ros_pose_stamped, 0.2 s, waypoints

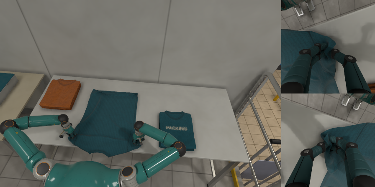R 424 -261 26, -2 0 -100, -35 94 0, 0, tips 0 -4 145, 12 9 147, -12 9 146. L 424 262 32, 0 0 -100, 35 94 0, 0, tips 0 5 145, 12 -7 146, -12 -8 145. Base. Camera -235 -281 1332, 67 2 -74, 8 -100 4
right_pose: {position: {x: 0.4243, y: -0.2610, z: 0.0265}, orientation: {x: 0.178, y: -0.984, z: 0.000, w: 0.008}}
right_gripper: {position: 0.0000}
right_thumb: {thumb_x: 0.0000, thumb_y: -0.0044, thumb_z: 0.1454}
right_index: {index_x: 0.0115, index_y: 0.0093, index_z: 0.1465}
right_middle: {middle_x: -0.0115, middle_y: 0.0086, middle_z: 0.1460}
left_pose: {position: {x: 0.4244, y: 0.2616, z: 0.0319}, orientation: {x: 0.178, y: 0.984, z: -0.002, w: 0.001}}
left_gripper: {position: 0.0000}
left_thumb: {thumb_x: 0.0000, thumb_y: 0.0053, thumb_z: 0.1451}
left_index: {index_x: 0.0115, index_y: -0.0075, index_z: 0.1465}
left_middle: {middle_x: -0.0115, middle_y: -0.0085, middle_z: 0.1449}
base: {forward: 0.0000, left: 0.0000, turn_left: 0.000}

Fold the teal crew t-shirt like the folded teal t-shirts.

right_thumb: {thumb_x: 0.0000, thumb_y: 0.0066, thumb_z: 0.1364}
right_index: {index_x: 0.0115, index_y: 0.0003, index_z: 0.1405}
right_middle: {middle_x: -0.0115, middle_y: 0.0016, middle_z: 0.1410}
left_pose: {position: {x: 0.4246, y: 0.2616, z: 0.0320}, orientation: {x: 0.177, y: 0.984, z: -0.002, w: 0.001}}
left_thumb: {thumb_x: 0.0000, thumb_y: -0.0232, thumb_z: 0.1261}
left_index: {index_x: 0.0115, index_y: 0.0162, index_z: 0.1340}
left_middle: {middle_x: -0.0115, middle_y: 0.0110, middle_z: 0.1352}
